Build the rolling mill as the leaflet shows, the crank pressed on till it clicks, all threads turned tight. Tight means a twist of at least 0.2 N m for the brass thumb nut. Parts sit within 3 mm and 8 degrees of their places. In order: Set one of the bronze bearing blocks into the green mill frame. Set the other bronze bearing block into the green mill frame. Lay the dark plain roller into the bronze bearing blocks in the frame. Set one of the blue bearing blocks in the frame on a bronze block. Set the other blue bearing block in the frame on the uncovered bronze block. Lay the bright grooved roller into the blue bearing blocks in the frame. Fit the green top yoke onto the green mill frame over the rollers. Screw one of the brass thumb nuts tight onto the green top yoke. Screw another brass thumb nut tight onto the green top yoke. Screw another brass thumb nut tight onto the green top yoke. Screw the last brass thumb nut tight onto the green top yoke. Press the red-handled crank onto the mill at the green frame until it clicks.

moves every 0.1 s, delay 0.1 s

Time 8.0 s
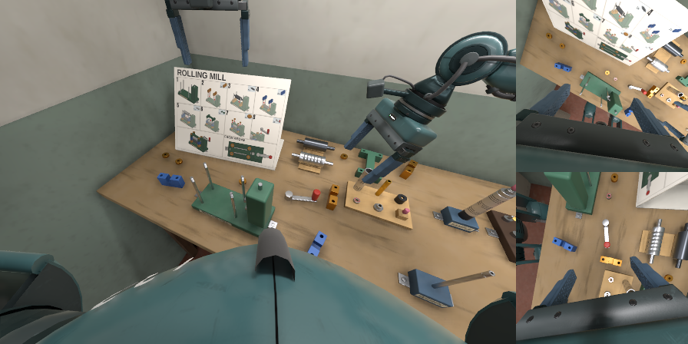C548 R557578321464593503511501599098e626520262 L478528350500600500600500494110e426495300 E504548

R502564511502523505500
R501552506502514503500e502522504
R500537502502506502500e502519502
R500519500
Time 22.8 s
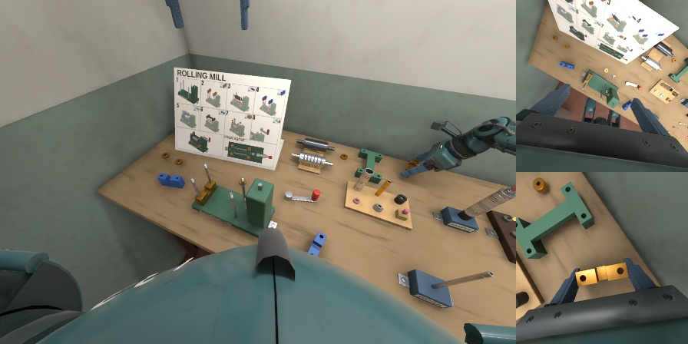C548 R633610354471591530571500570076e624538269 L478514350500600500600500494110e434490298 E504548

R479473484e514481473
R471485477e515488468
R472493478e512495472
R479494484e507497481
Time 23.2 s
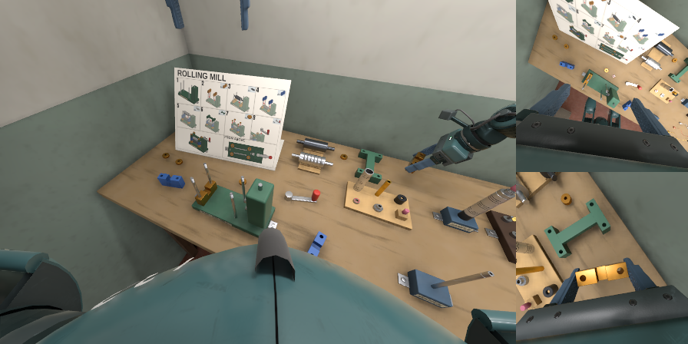C548 R623601347471591530571500570076e630533257 L478514350500600500600500494110e434490299 E504548

R488496492e503497491
hold
hold
hold
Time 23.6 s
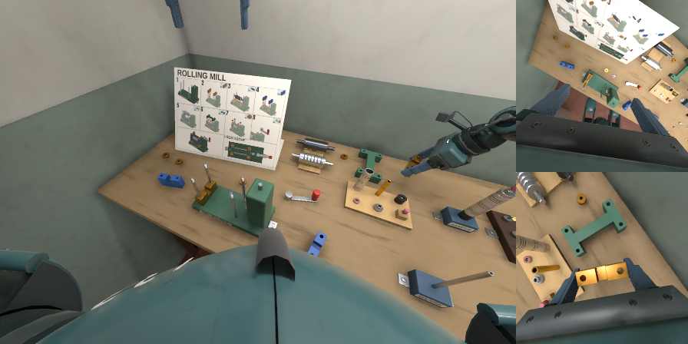C548 R619600344470591530571500570076e631532255 L478514350500600500600500494110e434490298 E504548

hold
B501504504
B502511511
B504520519
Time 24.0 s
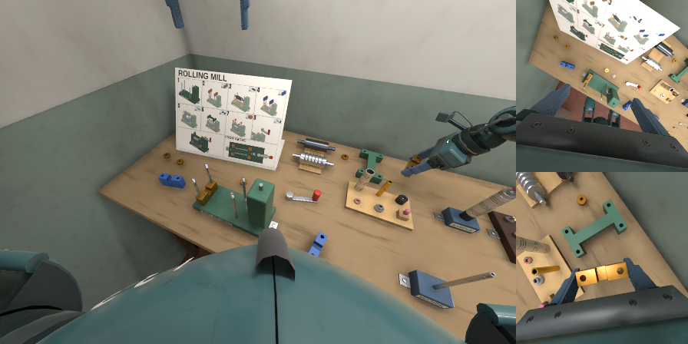C548 R619600344470591530571500570076e630532255 L478514350500600500600501494110e433490299 E504548

B505527526
B506531530
B507532532
B507531531
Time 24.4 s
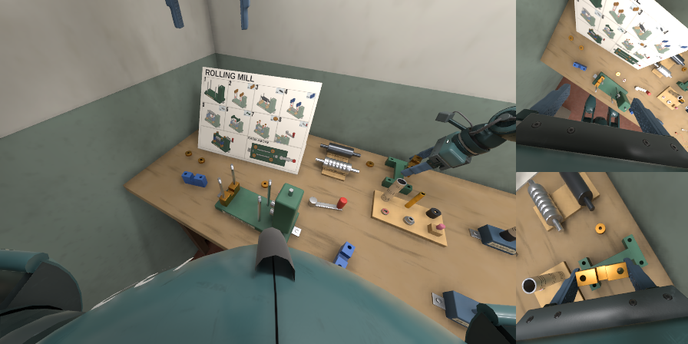C548 R619600344470591530571500570076e631532255 L478514350500600500600500494110e434490298 E504548

B506528528
B504523523
B503516516
B501508508
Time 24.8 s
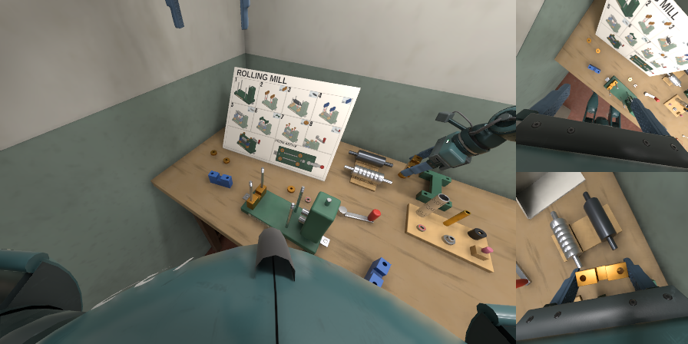C548 R619600344471591530571500570076e631532255 L478514350500600500600500494110e434490298 E504548

hold
hold
hold
hold
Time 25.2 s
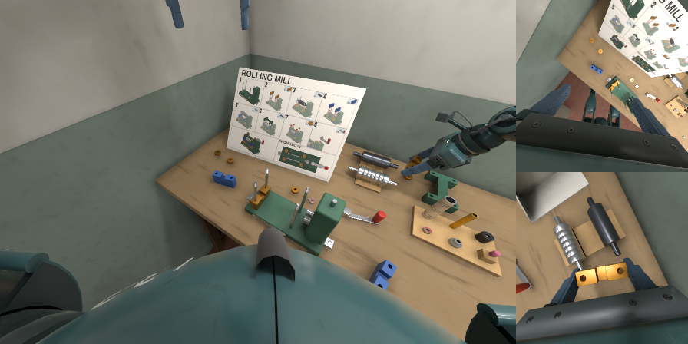C548 R619600344470591530571500570076e630532255 L478514350500600500600500494110e434490299 E504548

hold
hold
R490488496500493500500
R477478492500484500500
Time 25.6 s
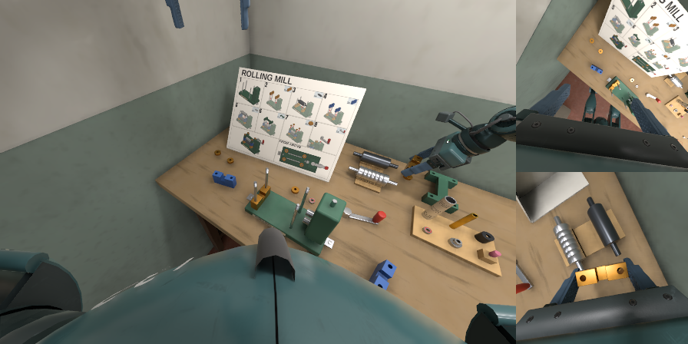C548 R618599343469591529569500573076e631532254 L478514350500600500600500494110e434490298 E504548

R462473486500470500500
R452475481500459500500
R448478480500454500500
R448481479500453500500e491489521
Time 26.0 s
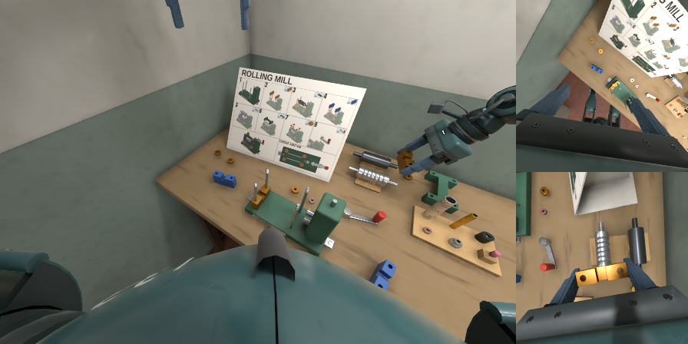C548 R600588336459591510522499597076e630529257 L478514350500600500600500494110e434490299 E504548

R450484479499452500500
R452485480500452500500
R454487480500453501500
R456487480499453501500
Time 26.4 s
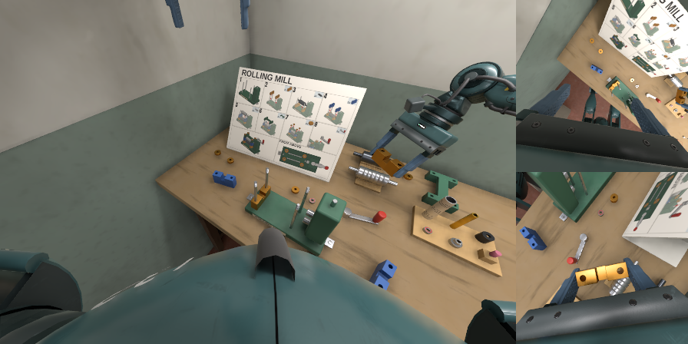C548 R580582327463591481454500589076e624525267 L478514350500600500600500494110e434490298 E504548

R457488481499453500500e478489531
R457489482500453500500e475486531
R458490483500453500500
R459490484500453500500
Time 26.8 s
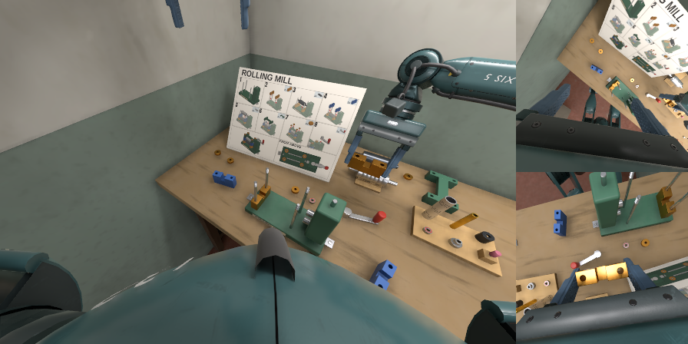C548 R562578319484591461408500539076e614521280 L478514350500600500600500494110e434490298 E504548

R458491484500453500500
R457492485500453500500e462490529
R455493485500453500500e458489528
R453494485500454500500e455491526
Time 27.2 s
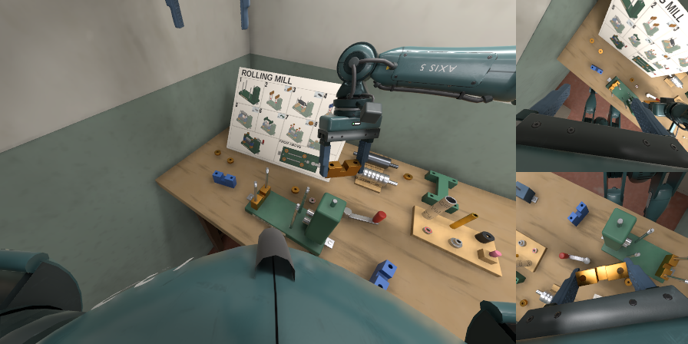C548 R544575313513591460405501470076e598517293 L478514350500600500600500494110e434490298 E504548

R451497485500455501500e451494524
R453501486499457501500e450498521
R463507489500468500500e459501515
R475510493500481500500e473502509
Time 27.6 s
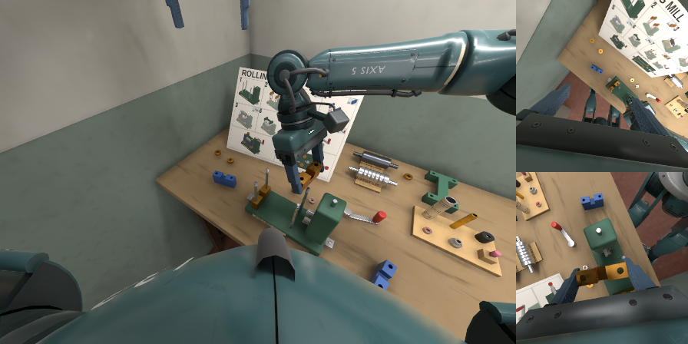C548 R525576307533591474438500421076e579516301 L478514350500600500600500494110e434490299 E504548

R488508497500492500500
hold
hold
hold
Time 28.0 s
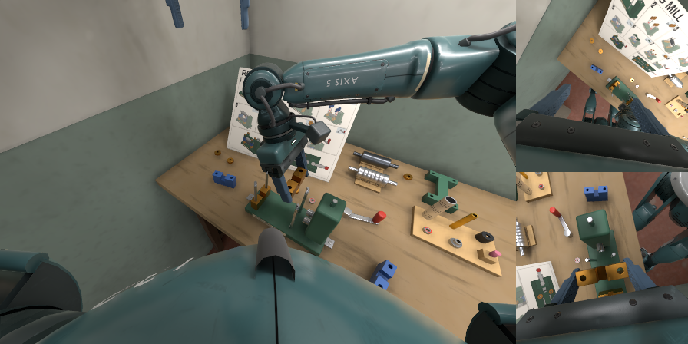C548 R522578306535591476444500417076e575516303 L478514350500600500600500494110e434490299 E504548

R500498500500500500500
hold
R505500497
R513502492499500499500
R517503490
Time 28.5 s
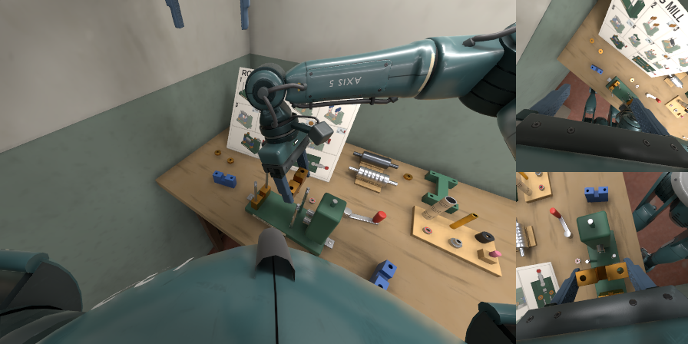C548 R525579305535590476444500417076e577517302 L478514350500600500600500494110e434490298 E504548

R513504492499500499500
R507506496
R502508498500500499500
R500506500
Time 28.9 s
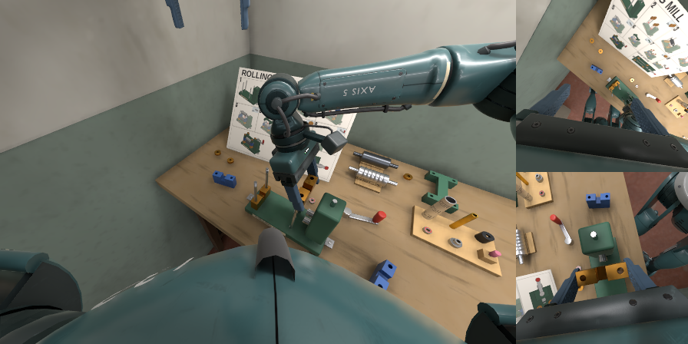C548 R528581303536590476444500417076e581518301 L478514350500600500600500494110e434490299 E504548

hold
R500500500
hold
hold
R500501501497501499500
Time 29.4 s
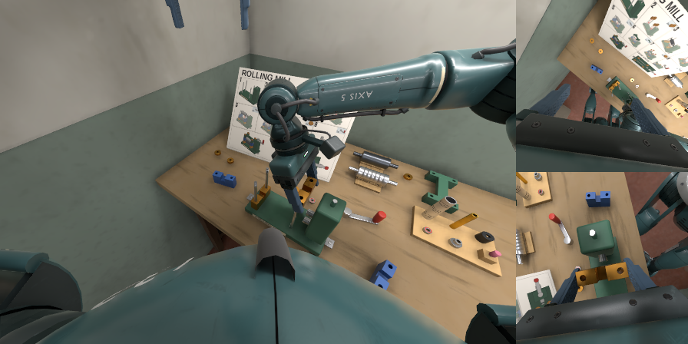C548 R528582303536590476444500417076e580519302 L478514350500600500600500494110e434490299 E504548

R500504502495501499500
R500509501496500499500
R500511501
R500507501
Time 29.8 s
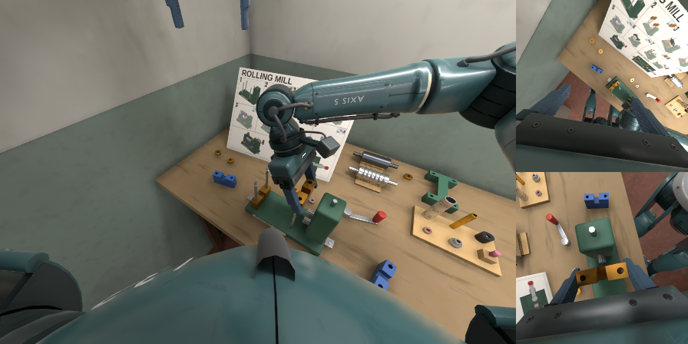C548 R528586303537588471444497417076e579522303 L478514350500600500600500494110e434490299 E504548

hold
hold
R500513500503500501500
R500528500505500501500
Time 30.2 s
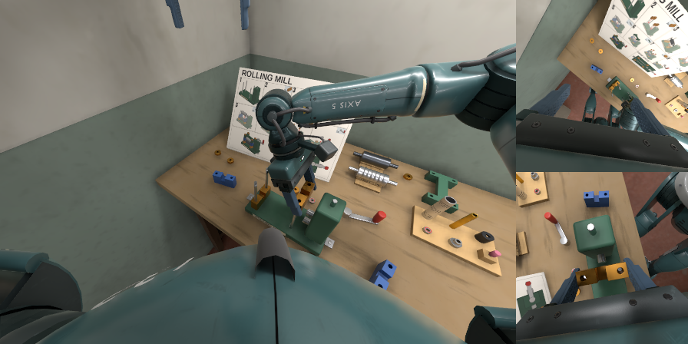C548 R528588303537589472444498417076e579523303 L478514350500600500600500494110e434490299 E504548

R500537500504500501500e499515503
R500538500e495518504
R500536500e494519504
R500531500e494516503
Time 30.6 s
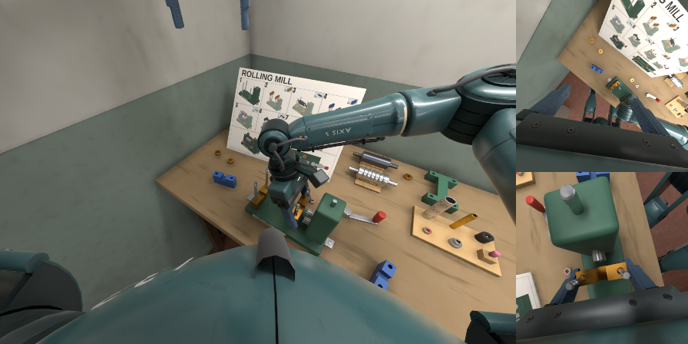C548 R528605303536590475444500417076e578531305 L478514350500600500600500494110e434490299 E504548

R500522500
R500513500
R500505500
hold
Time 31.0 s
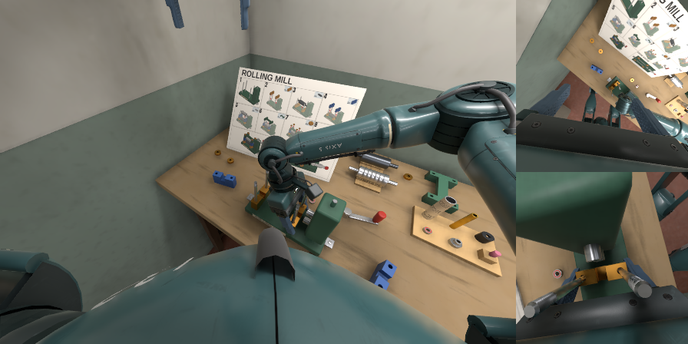C548 R528611303536590475444500417076e577534305 L478514350500600500600500494110e434490299 E504548

hold
hold
R500499500
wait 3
R500500500500500500514
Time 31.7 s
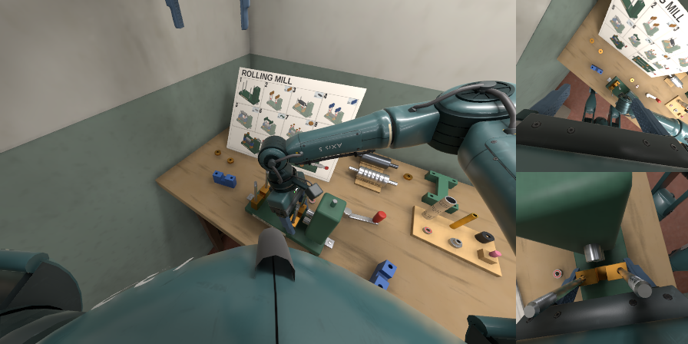C548 R528611303536590475444500417076e577534305 L478514350500600500600500494110e434490299 E504548

hold
hold
hold
hold
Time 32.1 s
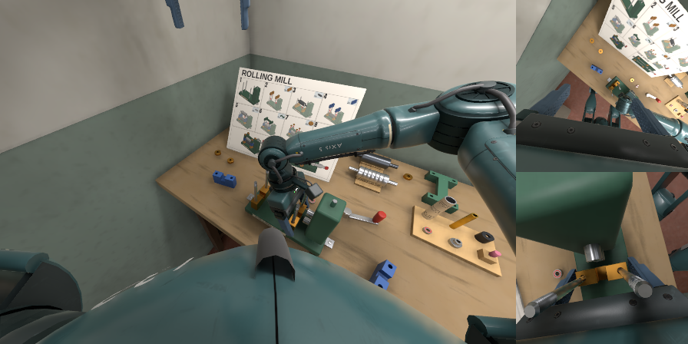C548 R528611303536590475444500417090e577534305 L478514350500600500600500494110e434490299 E504548

hold
R500495500
R500484500
R500471500
R500459500
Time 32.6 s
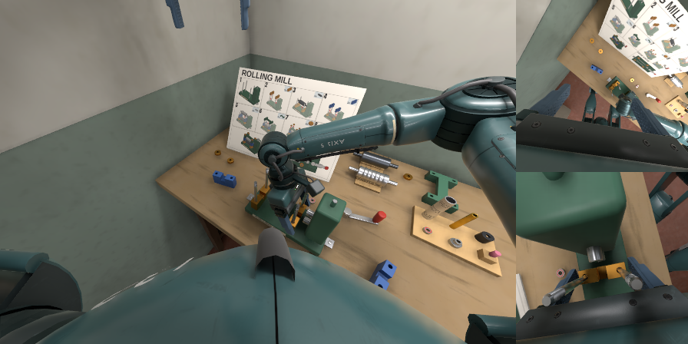C548 R528604303536590475444500417090e578530304 L478514350500600500600500494110e434490299 E504548

R501454500
R500453500
R503458501500502500500e506475493
R510466506500509500500
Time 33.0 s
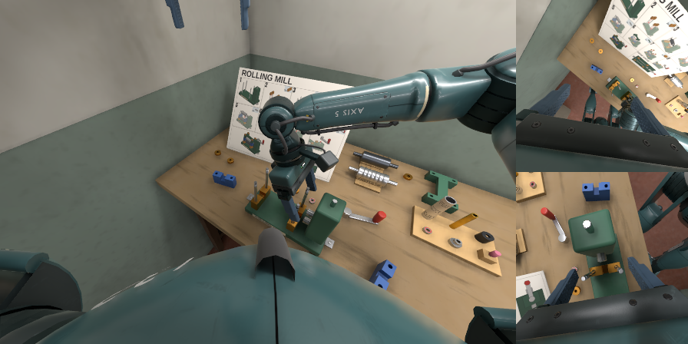C548 R529585303536590475443500418090e581520302 L478514350500600500600500494110e434490299 E504548

R520476514501518501472
R532484523501531502500
R540490528502540502500
R542494529503544501500e538501478
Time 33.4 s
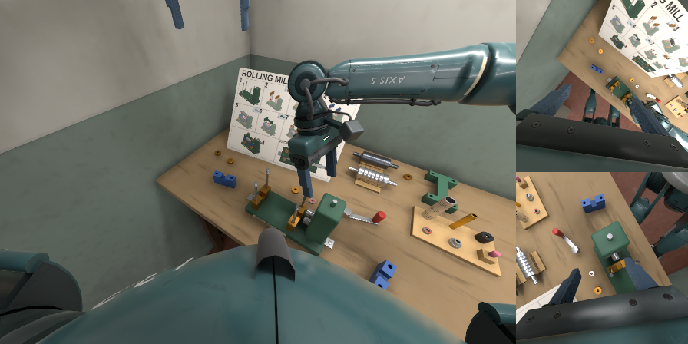C548 R541578311521591465415500448070e594518295 L478514350500600500600500494110e434490299 E504548

R540497529503544501500e533500478
R538500530504544501500
R538502530504544500500
R538503530503544499500
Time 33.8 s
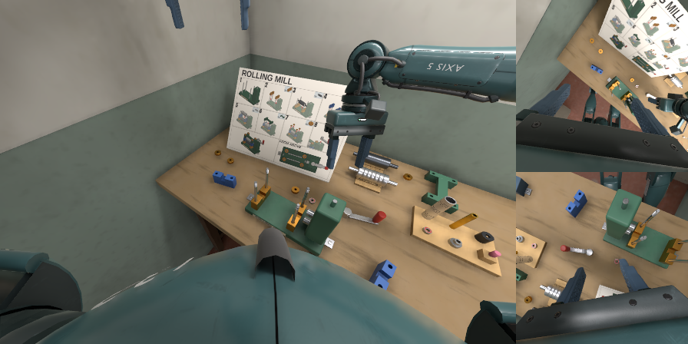C548 R557577324496593464401500510062e607519287 L478514350500600500600500494110e434490299 E504548

R537504530503544499500
R536505530503544498500e515503485
R537506530503545497500e512501487
R538507530503544497500e510503490
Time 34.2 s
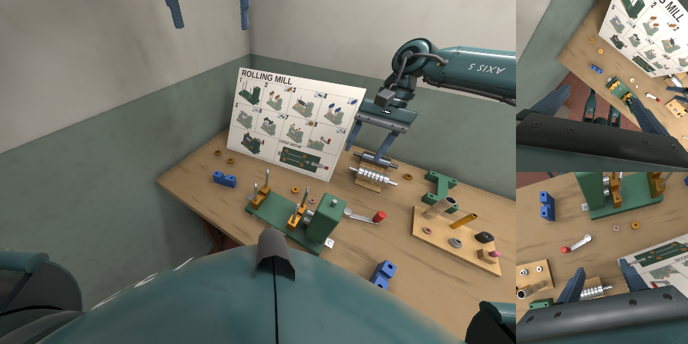C548 R572579337478595477428500569062e614521281 L478514350500600500600500494110e434490299 E504548

R539510530503544497500e508504493
R539512531502544496500
R540514532501544496500
R542517532501544496500
